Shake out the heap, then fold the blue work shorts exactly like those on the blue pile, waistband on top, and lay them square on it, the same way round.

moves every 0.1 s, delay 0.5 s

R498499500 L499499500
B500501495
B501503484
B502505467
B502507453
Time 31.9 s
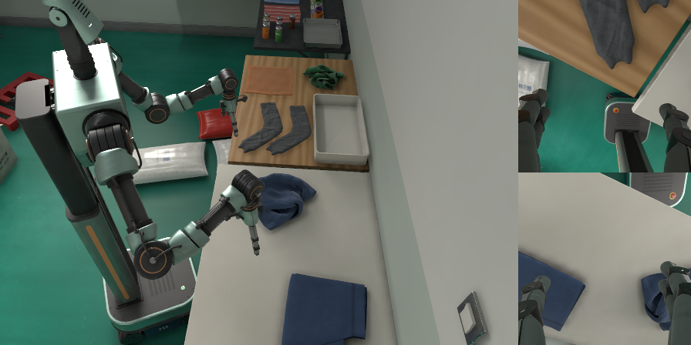C548 R494769432500600500464500593126t500425646i512574647m488574647e434728384 L471795596500600500536500407126t500575645i512426647m488426647e398752568

B502509442
B503511433
L498499501 B504512429
B504511430
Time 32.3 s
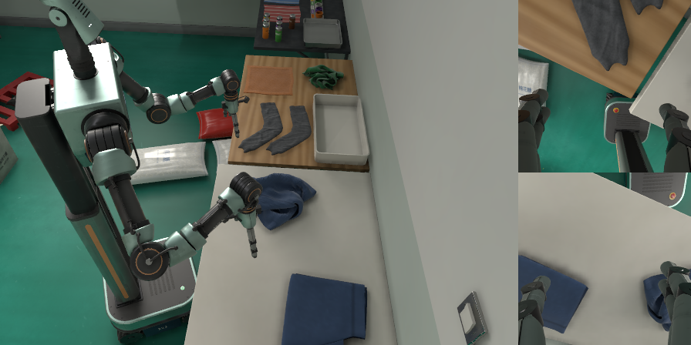C548 R492769429500600500467500595126t500425646i512574647m488574647e431728383 L474795593500600500533500405126t500575645i512426647m488426647e399752568

B503510435
B503509445
B502507458
B501504472
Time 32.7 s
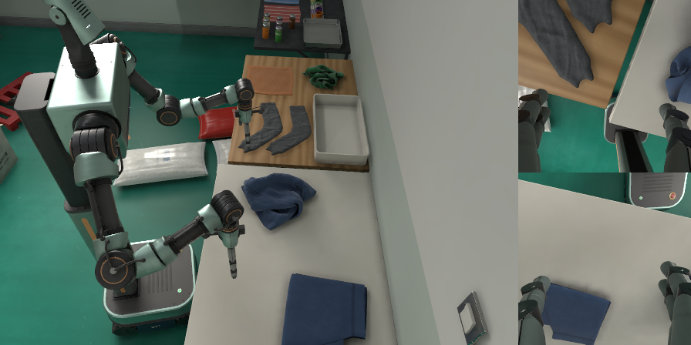C548 R479769411500600500485500599126t500425646i512574647m488574647e412728377 L490795576500600500515500401126t500575645i512426647m488426647e411752565

B500502487
hold
hold
hold
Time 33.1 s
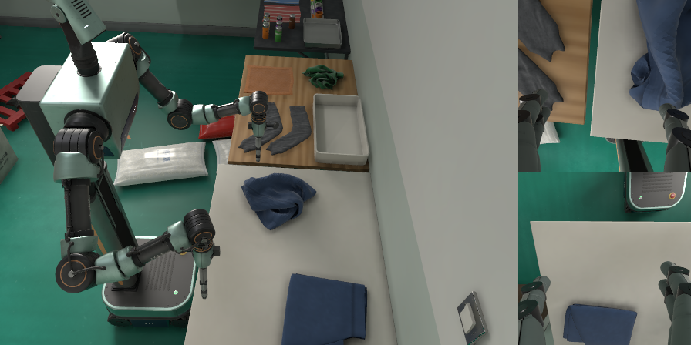C548 R462769397500600500503500600126t500425646i512574647m488574647e389728375 L504795556500600500497500400126t500575645i512426647m488426647e424752560

hold
hold
L497499500499503500500t500492500i500509500m500509500
L495499499499507499500t500488500i500512500m500512500
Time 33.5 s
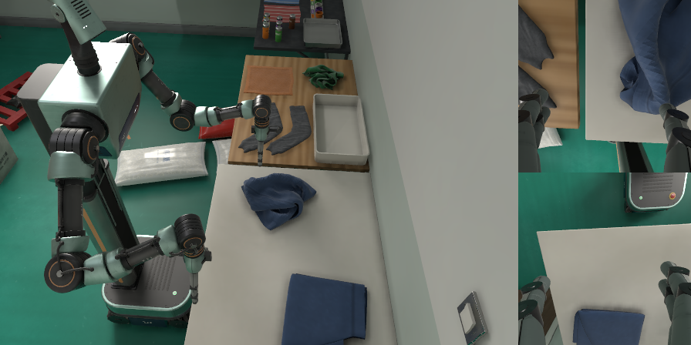C548 R458769394500600500507500600126t500425646i512574647m488574647e383728375 L506795552500600500493500400126t500575645i512426647m488426647e428752557

L495499499499509499500t500489500i500511500m500511500
L495499498498509499500t500491499i500511499m500511499
L495500499498509500500t500493500i500511500m500511500
L495500499499509499500t500494500i500511500m500511500
L495499498499509499500t500494500i500512500m500512500
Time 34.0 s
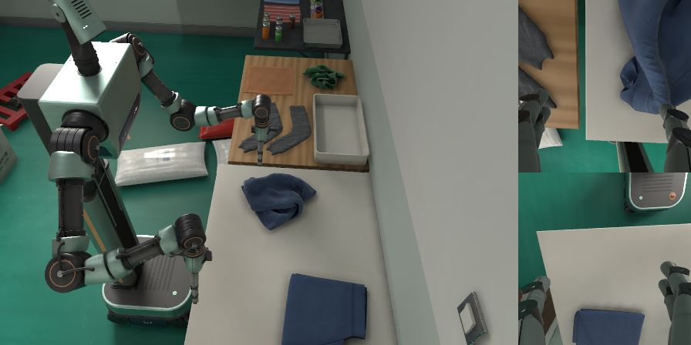C548 R459769394500600500507500600126t500425646i512574647m488574647e383728375 L505795552500600500492500400126t500574646i512428647m488428647e427752558

L495500498498509499500t500493500i500512500m500512500
L494500498498510499500t500493500i500510500m500510500
L494500498498511499500t500492500i500505500m500505500
L494500497498511500500t500491500i500503500m500503500
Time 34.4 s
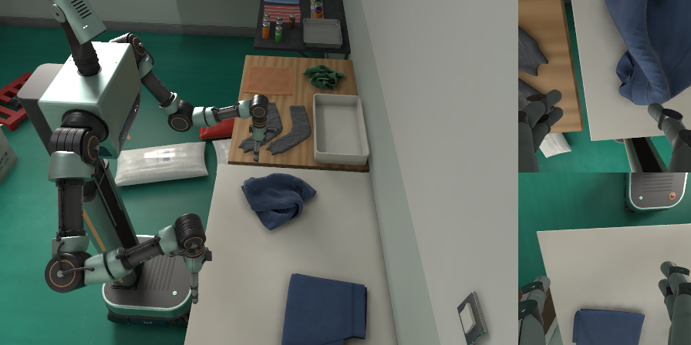C548 R458769394500600500507500600126t500425646i512574647m488574647e383728375 L503795551501600497479498402099t500560646i512444647m488444647e425754558

L495500498498511499500t500491500
L495500497498512499500t500496500i500507500m500507500
L494500497498513499500t500501500i500501500m500501500
L493500497498513499500t500496500i500503500m500503500
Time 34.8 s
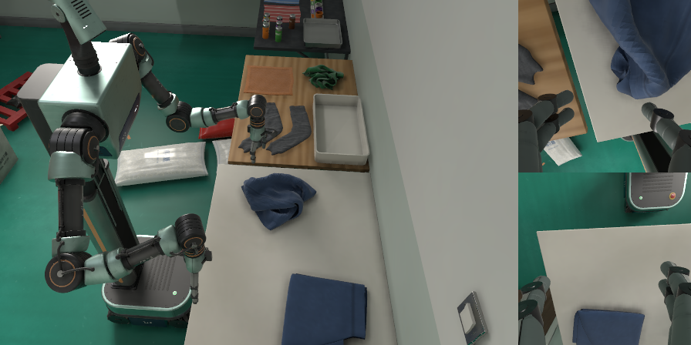C548 R459769394500600500507500600126t500425646i512574647m488574647e383728375 L502795550502600495465496406078t500552646i512457647m488457647e423755558

L494501497498513499500t500498500i500498500m500498500
L494501497498513499500
L494501496497513499500
L494501496497514499500
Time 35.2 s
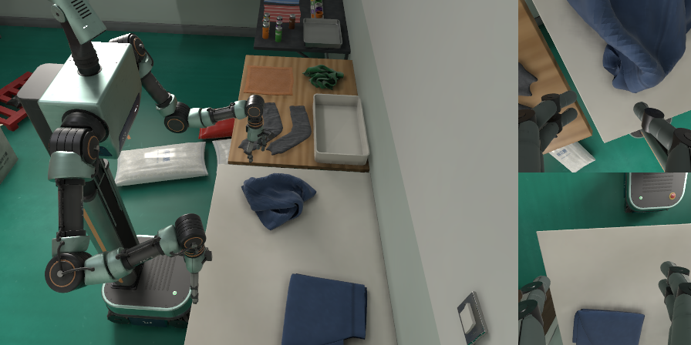C548 R459769394500600500507500600126t500425646i512574647m488574647e383728375 L500795548502600492449494414065t500543646i512460647m488460647e421756558

L494501496498514499500
L494501497498513499500
L495501496498513499500
L495502496498513499500
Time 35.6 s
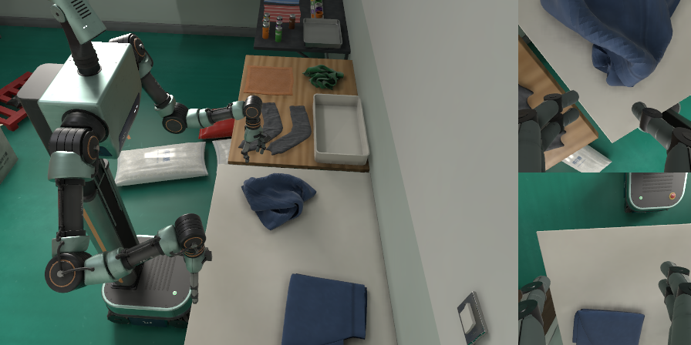C548 R459769394500600500507500600126t500425646i512574647m488574647e383728375 L497796546502599489433493426063t500541646i512461647m488461647e419757558

L494502496497513499500
L494502497497513498500
L495502497498512498500
L496504496498512498500
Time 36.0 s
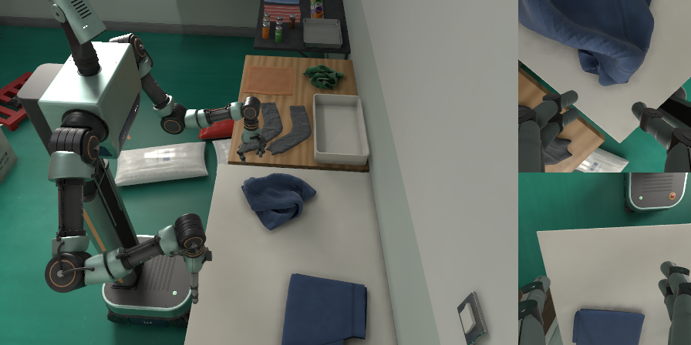C548 R459769394500600500507500600126t500425646i512574647m488574647e383728375 L495797544500599485420492441063t500541646i512461647m488461647e417757558

L496505496498512498500
L495506496498511498500
L495507496498510498500
L496507497498510497500
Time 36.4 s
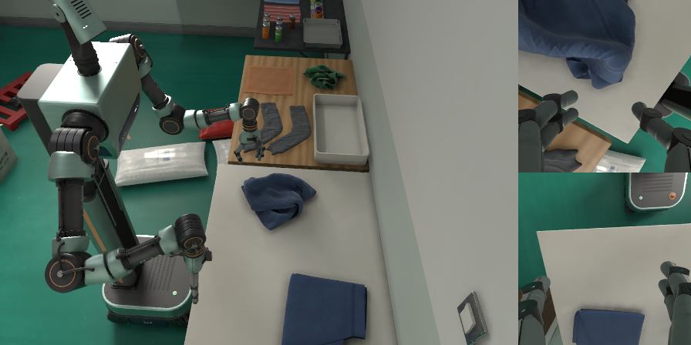C548 R459769394500600500507500600126t500425646i512574647m488574647e383728375 L493798542499598482409492458063t500541646i512461647m488461647e416758558

L497507497498510497500
L496507497498509498500
L496508497498509498500
L497508497498509498500
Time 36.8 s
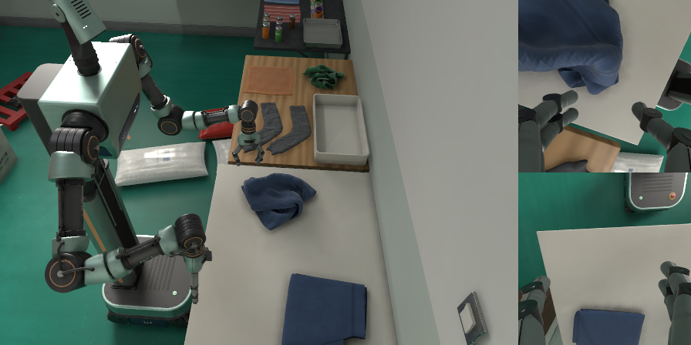C548 R459769394500600500507500600126t500425646i512574647m488574647e383728375 L492800540499598480403494475063t500541646i512461647m488461647e414758558

L497507497498509498500
L497506497498508498500
L497506498499507499500
L498504499499504499500
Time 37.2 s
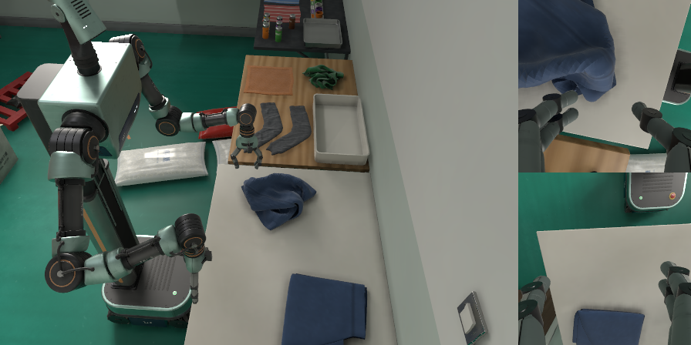C548 R458769394500600500507500600126t500425646i512574647m488574647e383728375 L490803538499597477401497489063t500541646i512461647m488461647e412759557

hold
L499499501500500500500
hold
hold
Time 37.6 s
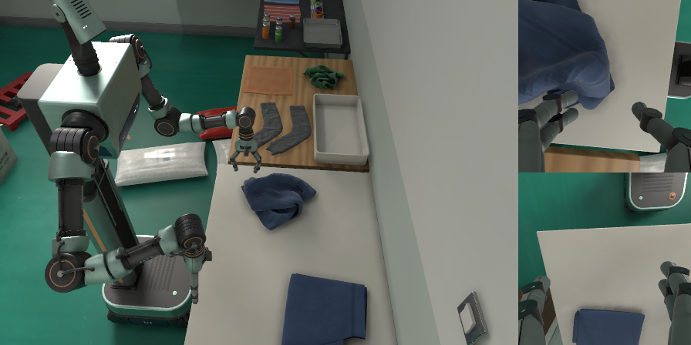C548 R459769394500600500507500600126t500425646i512574647m488574647e383728375 L489807536499597474400499503063t500541646i512461647m488461647e411760557

L499502500
L499504500
L500505499
L500505499
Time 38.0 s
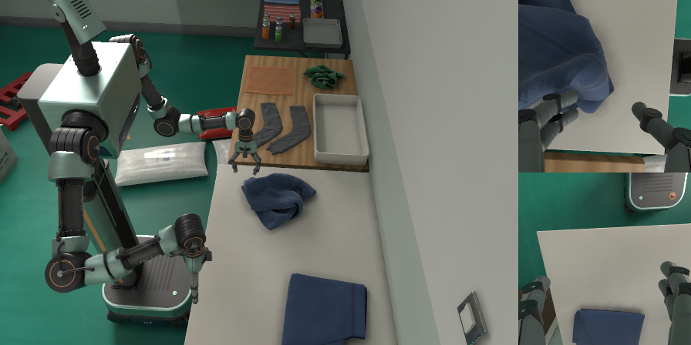C548 R459769394500600500507500600126t500425646i512574647m488574647e383728375 L489808536498597474400500506063t500541646i512461647m488461647e411760557

L500504499
L500504500
L500505500
L500505499
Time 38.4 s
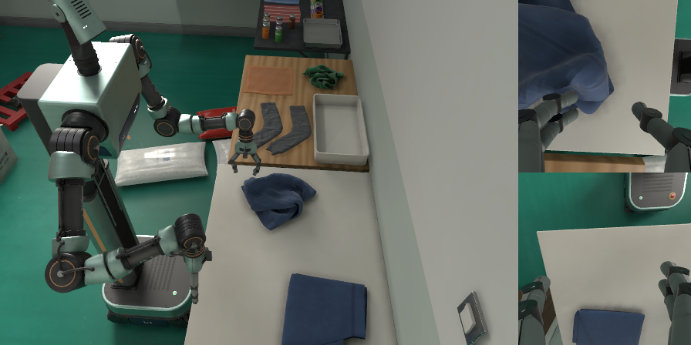C548 R459769394500600500507500600126t500425646i512574647m488574647e383728375 L489809536498597474400500506063t500541646i512461647m488461647e411760557

L499505499
L500504499
L500505499500501500500
L500504499
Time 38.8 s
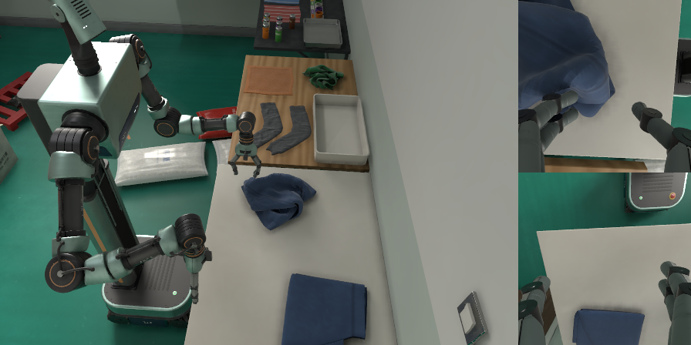C548 R459769394500600500507500600126t500425646i512574647m488574647e383728375 L489811535498597474400500506063t500541646i512461647m488461647e411759556

L499505500
L499505500
L500505500
L500505499
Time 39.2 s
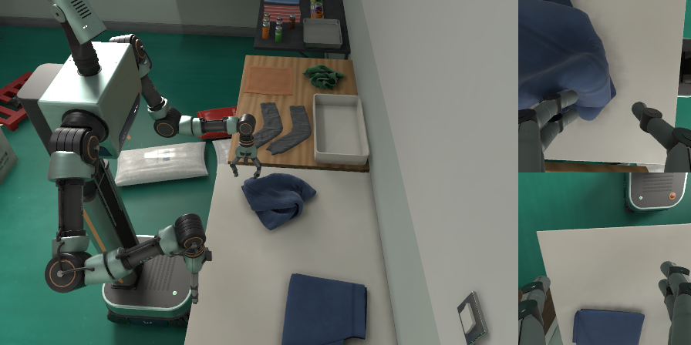C548 R459769394500600500507500600126t500425646i512574647m488574647e383728375 L490814534498597474400500506063t500541646i512461647m488461647e411759556

L500504499
L499505499
L500505500
L500505500
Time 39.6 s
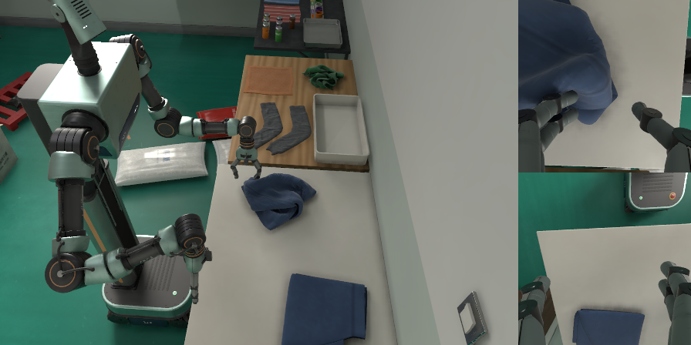C548 R459769394500600500507500600126t500425646i512574647m488574647e383728375 L490816534498597474400500507063t500541646i512461647m488461647e412759555

L500504499
L499504499
L500505499
L500505499
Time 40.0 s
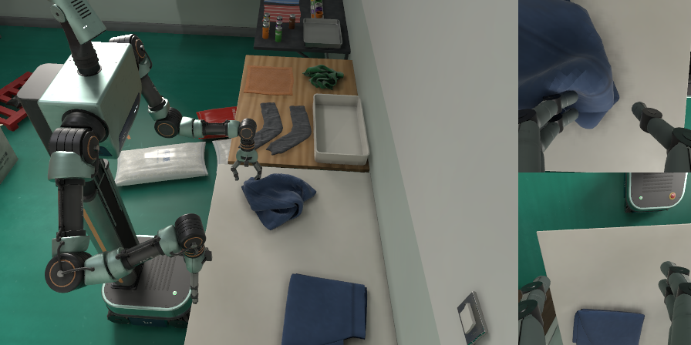C548 R459769394500600500507500600126t500425646i512574647m488574647e383728375 L490818533498597474400500507063t500541646i512461647m488461647e412759555

L500505499
L499505499i500499500m500499500
L500505499
L500504500
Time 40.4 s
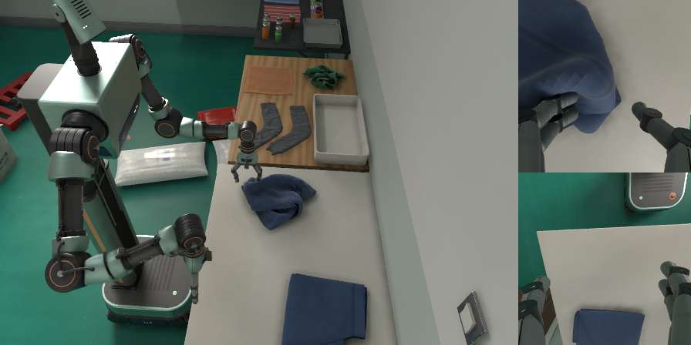C548 R459769394500600500507500600126t500425646i512574647m488574647e383728375 L490821532498597474400500507063t500541646i512461647m488461647e412759554

hold
hold
Lm500498500
hold
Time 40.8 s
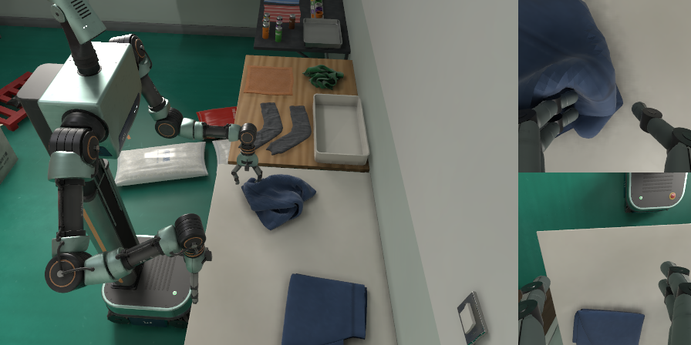C548 R458769394500600500507500600126t500425646i512574647m488574647e383728375 L491823532498597474400500507063t500541646i512461647m488461647e413759554

Li500499500
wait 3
Lt500495500i500505500m500504500
Lm500505500
Lt500495500i500505500m500505500
Lt500495500i500505500m500505500
Lt500495500i500505500m500505500
Lt500495500i500505500m500505500
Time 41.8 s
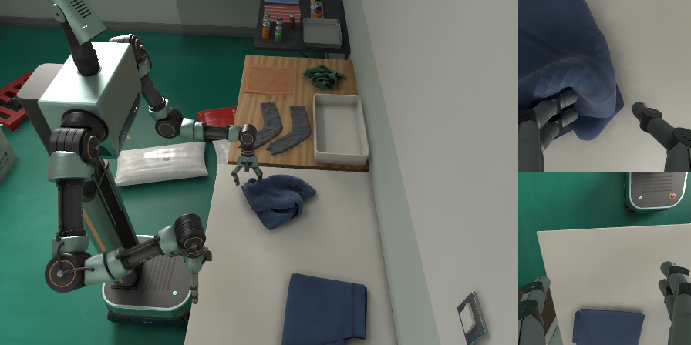C548 R458769394500600500507500600126t500425646i512574647m488574647e383728375 L491824531498597474400500507064t500541646i512460647m488460646e413759554

Lt500494500i500505500m500505500
Lt500494500i500505500m500505500
Lt500494500i500505500m500505500
Lt500494500i500505500m500505500
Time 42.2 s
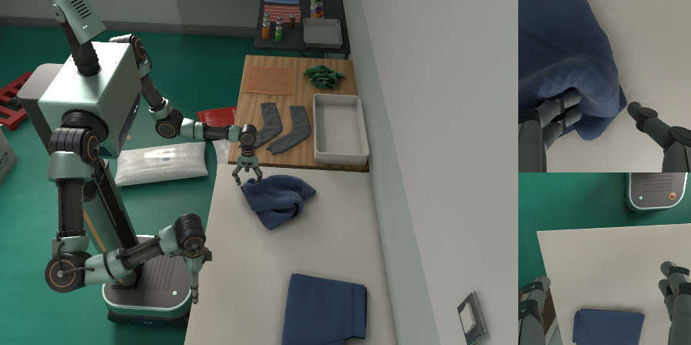C548 R459769394500600500507500600126t500425646i512574647m488574647e383728375 L491824531498597474400500507053t500535646i512465647m488466646e413759554

Lt500494500i500505500m500505500
Lt500494500i500505500m500505500
Lt500494500i500505500m500505500
Lt500494500i500505500m500505500
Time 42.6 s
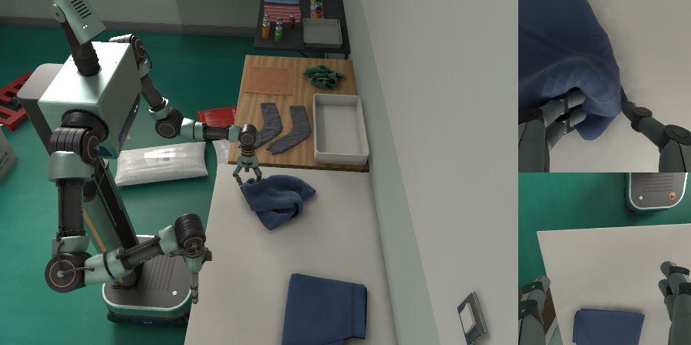C548 R459769394500600500507500600126t500425646i512574647m488574647e383728375 L491824531498597474400500507041t500529646i512469647m488471646e413759554

Lt500494500i500506500
Lt500494499m500504500
Lt500494499i500506499m500504500
Lt500494499i500506499m500504500
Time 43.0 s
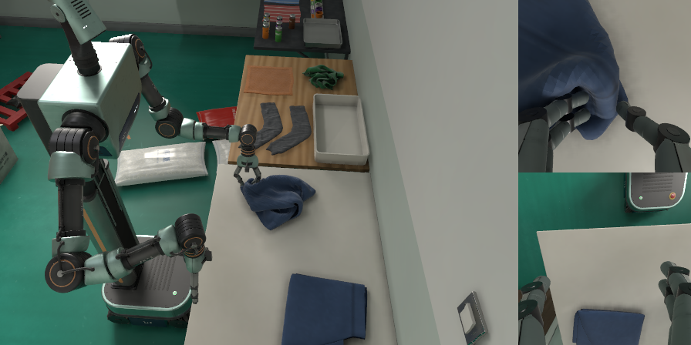C548 R459769394500600500507500600126t500425646i512574647m488574647e383728375 L491824531498597474400500507029t500522646i512474647m488476646e413759554

Lt500495500i500506499m500504500
Lt500496500i500505500m500504500
Lt500496500i500505500m500504500
Lt500495500i500505500m500505500
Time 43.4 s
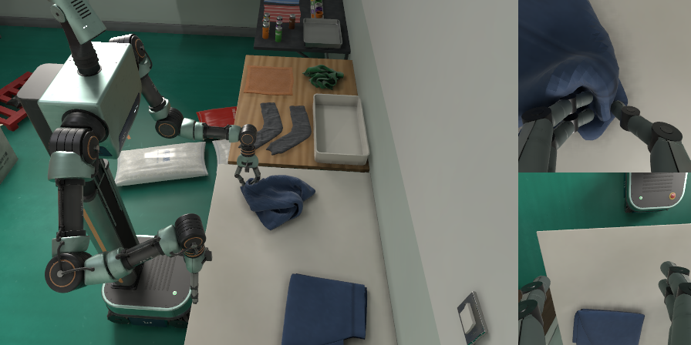C548 R459769394500600500507500600126t500425646i512574647m488574647e383728375 L491824531498597474400500507018t500515646i512478647m488481646e413759554

Lt500495500i500506500
Lt500495500i500506500m500505500
Lt500495500i500506500m500505500
Lt500495500i500507499m500505500
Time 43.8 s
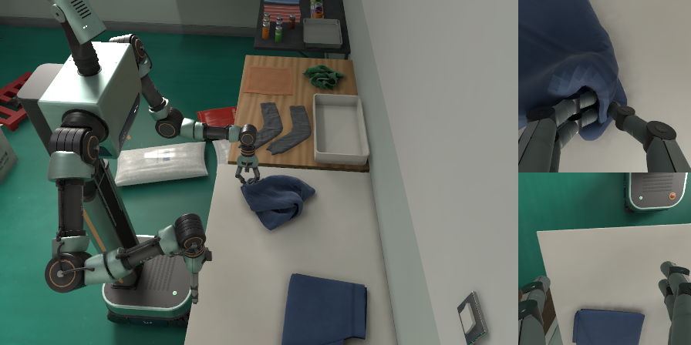C548 R459769394500600500507500600126t500425646i512574647m488574647e383728375 L491824531498597474400500507008t500510645i512483647m488485646e413759554

Li500508499m500506500
Lt500498498i500509498m500507499
Lt500498498i500509498m500508498
Li500504498m500509498
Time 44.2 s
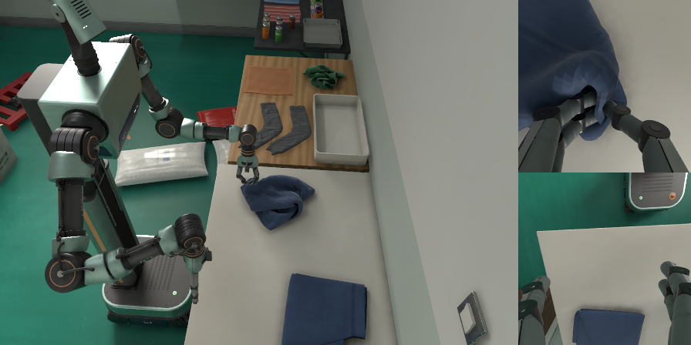C548 R459769394500600500507500600126t500425646i512574647m488574647e383728375 L491824531498597474400500507001t500506646i512487648m488489647e413759554

Lt500492496i500506497m500506497
Lt500480490i500515493m500514493
Lt500470482i500524488m500522488
Lt500467477i500527485m500526485
